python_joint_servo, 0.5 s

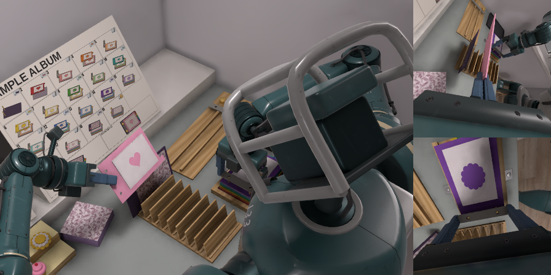R joints 84 59 -99 128 -102 80 -26, 346 -213 68, 1 0 -100, -99 -11 -1, 104. L joints 75 34 -73 76 126 -78 -31, 499 58 183, -26 -75 -61, -83 -15 54, 2. Torso joints 376. Base. Camera -147 456 1037, 48 -53 -70, -74 -67 0
right.servo_j([1.464, 1.027, -1.732, 2.230, -1.777, 1.404, -0.455])
right.gripper.move(0.104)
left.servo_j([1.312, 0.599, -1.276, 1.325, 2.201, -1.353, -0.535])
left.gripper.move(0.002)
torso.move(0.376)
base.move(0.000, 0.000, 0.000)

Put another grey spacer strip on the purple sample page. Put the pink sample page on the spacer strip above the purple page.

right.servo_j([1.441, 1.024, -1.743, 2.216, -1.797, 1.382, -0.462])
right.gripper.move(0.096)
left.gripper.move(0.000)
